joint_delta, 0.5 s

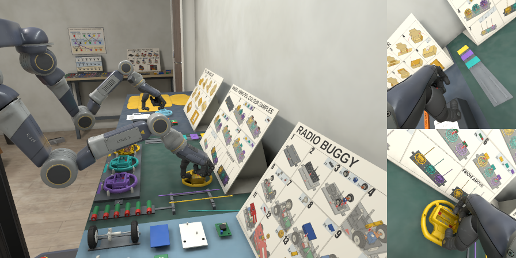R joints -7 33 -2 71 -8 -67 15, 631 -141 10, 2 0 -100, 100 -9 2, 22, tips 17 21 107, 17 71 107, 6 44 66, -9 41 58, -21 41 53. L joints 41 32 -22 103 23 -95 -9, 506 333 123, 0 0 -100, -100 1 0, 24, tips 16 -20 106, 16 -74 108, 6 -44 74, -10 -40 66, -22 -39 60. Torso joints 562. Base. Camera 492 -911 473, 15 93 -34, 99 -17 -2

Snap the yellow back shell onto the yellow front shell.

R456499485576480419539485t501510497i501490497m500501498r499502497l500501498 L500500500501500500500500t500500500i500500500m500500500r500500499l500500500 B500500500
